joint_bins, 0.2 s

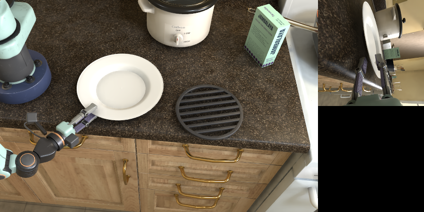R joints 79 83 6 102 -64 46 -18, 230 -108 25, 49 85 -17, 9 15 99, 20. Camera 428 -560 695, -3 59 -81, 100 8 2

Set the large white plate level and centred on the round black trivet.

123 128 129 133 131 121 124 56
